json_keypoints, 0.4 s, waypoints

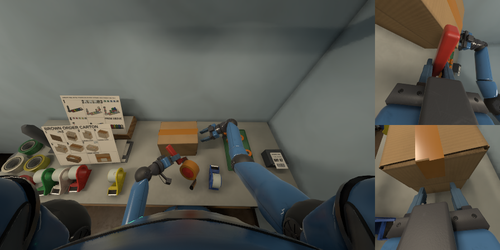R 603 -108 130, -2 79 -61, 100 2 0, 60. L 410 66 196, 60 -61 -52, 5 -62 78, 26. Base. Head 0 52. Camera 106 0 904, 61 0 -79, 0 -100 0
{"right": {"points": [604.9, -202.3, 203.7, 562.9, -108.3, 130.3, 642.9, -106.8, 130.0]}, "left": {"points": [337.6, 138.8, 258.5, 411.0, 51.8, 214.1, 408.7, 80.7, 177.9]}, "base": [0.0, 0.0, 0.000], "head": [0.000, 0.909]}

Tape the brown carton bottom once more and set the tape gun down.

{"right": {"points": [604.7, -202.3, 203.8, 562.7, -108.2, 130.4, 642.7, -106.8, 130.1]}, "left": {"points": [327.4, 115.8, 221.6, 394.3, 34.8, 162.8, 392.2, 46.9, 147.1]}}
